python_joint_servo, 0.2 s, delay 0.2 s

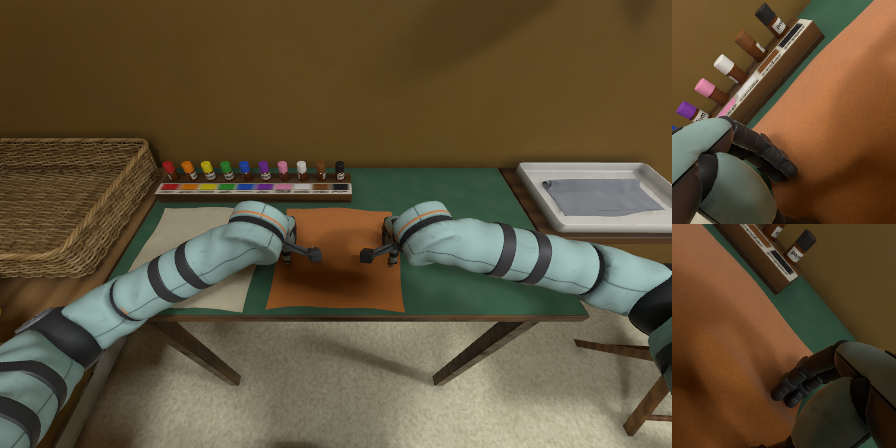R joints 70 49 -59 116 67 -104 109, 539 -109 13, 1 0 -100, 100 0 1, 41, tips 12 9 104, 18 60 105, 3 66 105. L joints 58 37 -43 115 63 -117 102, 540 96 13, 2 0 -100, -100 -1 -2, 39, tips 12 -12 105, 18 -60 106, 3 -67 106. Torso joints 145. Base. Head 0 34. Camera 215 0 470, 65 0 -76, 0 -100 0
right.servo_j([1.218, 0.862, -1.036, 2.030, 1.169, -1.814, 1.911])
right.gripper.move(0.041)
right.move_thumb(0.012, 0.009, 0.104)
right.move_index(0.018, 0.060, 0.105)
right.move_middle(0.003, 0.066, 0.105)
left.servo_j([1.008, 0.646, -0.751, 1.999, 1.104, -2.044, 1.788])
left.gripper.move(0.039)
left.move_thumb(0.012, -0.012, 0.105)
left.move_index(0.018, -0.060, 0.106)
left.move_middle(0.003, -0.067, 0.106)
torso.move(0.145)
base.move(0.000, 0.000, 0.000)
head.move(0.002, 0.599)

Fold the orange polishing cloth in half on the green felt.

right.servo_j([1.214, 0.862, -1.038, 2.029, 1.162, -1.810, 1.910])
right.gripper.move(0.037)
right.move_thumb(0.012, 0.010, 0.104)
right.move_index(0.018, 0.054, 0.105)
right.move_middle(0.003, 0.065, 0.105)
left.servo_j([1.006, 0.646, -0.752, 1.997, 1.103, -2.041, 1.787])
left.gripper.move(0.019)
left.move_thumb(0.012, -0.019, 0.105)
left.move_index(0.018, -0.049, 0.106)
left.move_middle(0.004, -0.067, 0.106)
